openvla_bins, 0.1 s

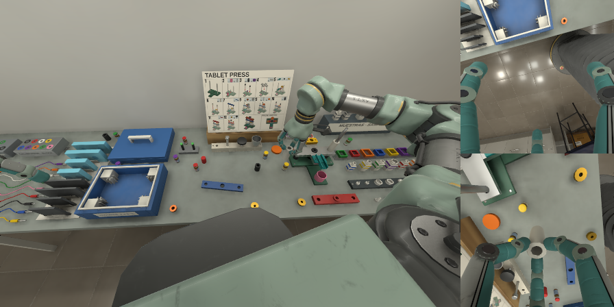R 242 -23 626, 0 62 78, -73 53 -43, 22, tips 0 -20 146, 16 9 146, -16 9 146. L -408 59 248, 0 63 78, 95 -24 20, 142, tips 0 82 147, 71 -41 147, -71 -41 147. Base. Camera 681, 0 -63 -78

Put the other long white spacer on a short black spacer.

141 111 122 128 128 128 13 128 128 128 128 128 128 128 128 128 128 128 128 128 128 128 255 128 128 128 128 128 128 128 128 128 128 128 128
